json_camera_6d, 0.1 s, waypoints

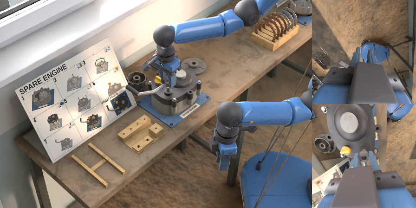R 46 -84 1869, 8 66 74, 72 48 -51, 29. L 214 190 1606, 0 72 69, -16 -68 71, 24. Base. Camera 1402, 0 -72 -70
{"right": {"position": [0.046, -0.084, 1.869], "rotation": [0.693, -0.574, 0.436, 0.717, 0.480, -0.506], "gripper": 0.029}, "left": {"position": [0.214, 0.190, 1.606], "rotation": [-0.987, 0.114, -0.117, -0.163, -0.682, 0.713], "gripper": 0.024}, "base": [0.000, 0.000, 0.000]}

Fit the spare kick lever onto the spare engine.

{"right": {"position": [0.046, -0.078, 1.875], "rotation": [0.688, -0.576, 0.442, 0.722, 0.477, -0.502], "gripper": 0.000}, "left": {"position": [0.214, 0.191, 1.606], "rotation": [-0.987, 0.114, -0.117, -0.163, -0.683, 0.712], "gripper": 0.024}, "base": [0.000, 0.000, 0.000]}
